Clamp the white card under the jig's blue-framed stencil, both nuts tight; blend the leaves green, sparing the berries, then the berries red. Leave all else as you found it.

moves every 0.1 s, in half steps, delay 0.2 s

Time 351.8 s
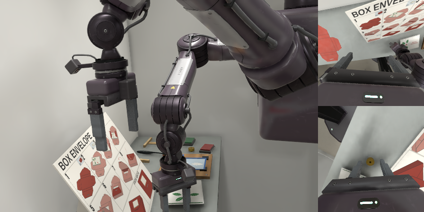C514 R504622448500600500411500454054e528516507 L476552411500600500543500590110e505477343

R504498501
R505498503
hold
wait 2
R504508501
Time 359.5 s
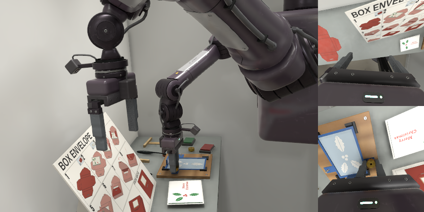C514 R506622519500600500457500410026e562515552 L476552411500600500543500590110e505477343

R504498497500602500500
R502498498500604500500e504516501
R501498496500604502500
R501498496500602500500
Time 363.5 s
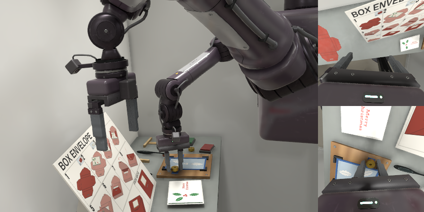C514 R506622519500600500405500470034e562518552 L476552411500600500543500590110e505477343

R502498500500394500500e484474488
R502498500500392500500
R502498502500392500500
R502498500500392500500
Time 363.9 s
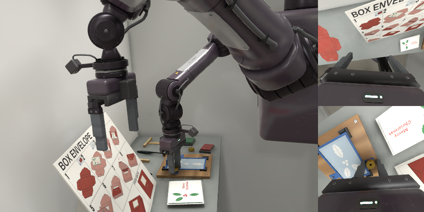C514 R506622519500600500457500410034e560513551 L476552411500600500543500590110e505477343

R502498500500392500500e495492497
R502500500498392500500e503506504
R502500502500392500500
R502500500500392500500e495502497
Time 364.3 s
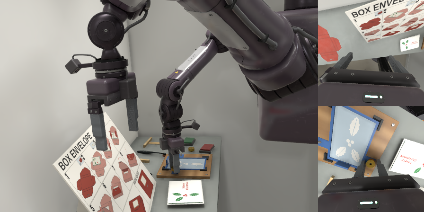C514 R506622519500600500546500411034e559509550 L476552411500600500543500590110e505477343

R502498500500392500500
R504498499500394500500e498504498
R502496500500392500500
R504500501500392500500
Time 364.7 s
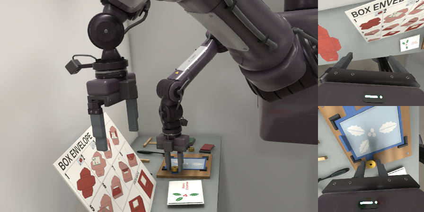C514 R506622519500600500593500464034e559508549 L476552411500600500543500590110e505477343

R502498500500416500500
R502498500500460500500
hold
hold
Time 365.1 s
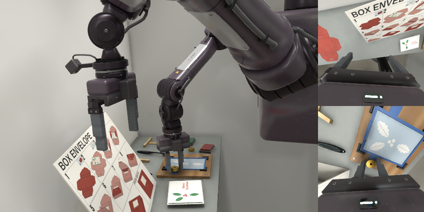C514 R506622519500600500595500531034e557506548 L476552411500600500543500590110e505477343

R504500499500502500466
hold
hold
hold
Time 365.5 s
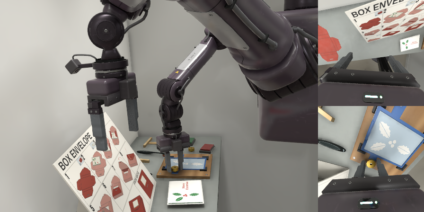C514 R506622519500600500595500531034e557506548 L476552411500600500543500590110e505477343

hold
hold
R502498502500506500500
R500498502500544500500
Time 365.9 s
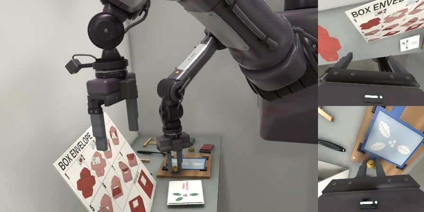C514 R506622519500600500595500531025e557506548 L476552411500600500543500590110e505477343

R500500500500586500500
R502500500500604500500
R502500500500608500500
R502500500500608500500
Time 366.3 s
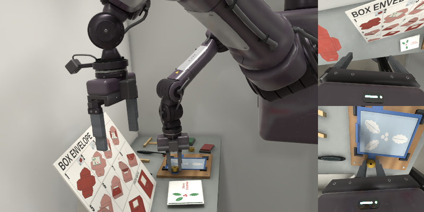C514 R506622519500600500599500488025e558508549 L476552411500600500543500590110e505477343

R502500500500608500500
R502500500500606500500
R504500499500606500500
R504500499500608500500
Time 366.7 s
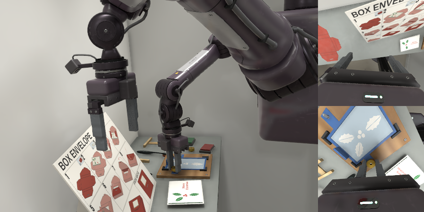C514 R506622519500600500559500419025e561514551 L476552411500600500543500590110e505477343

R504500499500608500500
R504500497500606502500e504520501
R504500497500606502500
R504500497500608500500
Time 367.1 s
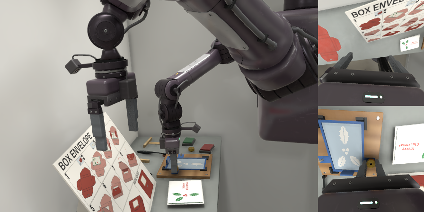C514 R506622519500600500482500402025e563520553 L476552411500600500543500590110e505477343

R504500497500608500500
R504500497500606500500e502516500
R503500495500606500500
R501500496500608500500
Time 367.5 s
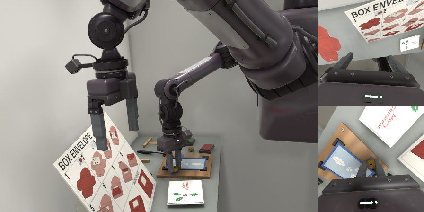C514 R506622519500600500416500446025e565524553 L476552411500600500543500590110e505477343

R501500496498608500500
R501500496500606502500e498502498
R501500496500606502500e496494499
R501500496500606502500
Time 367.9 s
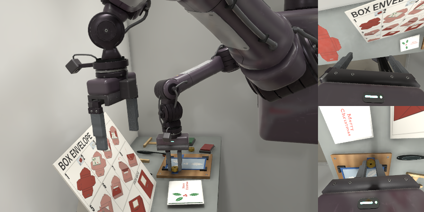C514 R506622519500600500403500525025e566528553 L477552411500600500543500590110e505477343

R499500496500608502500e498502498
R499500496500608502500e493496497
R499500496500606502500
R500500498500606502500e496496499
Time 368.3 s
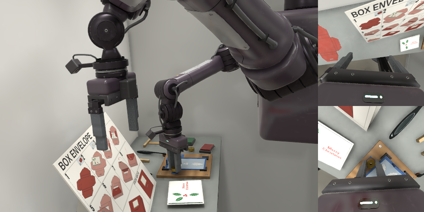C514 R507622519500600500452500588025e566528553 L477552411500600500543500590110e505477343

R500500498500608502500
R500500498500608502500
R500500498500600502500
R500500498500562502500
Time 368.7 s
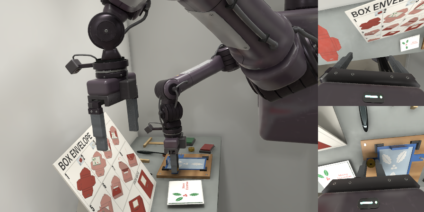C514 R507622519500600500531500595025e566528554 L476552411500600500543500590110e505477343

hold
hold
R500500500500500500500
hold
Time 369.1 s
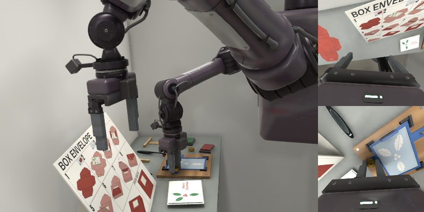C514 R507622519500600500564500577025e567531553 L477552411500600500543500590110e505477343

hold
R500500500500500500510
R500500500500500500509
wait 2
R502498500500492500500
R504498499500454500500e494488499
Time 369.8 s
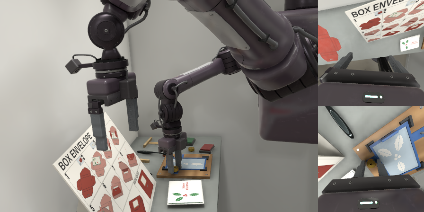C514 R506622519500600500564500577035e567531553 L476552411500600500543500590110e505477343

R504498499500414502500
R502498500500396502500
R502498500502392500500e485478496
R502500500500392500500
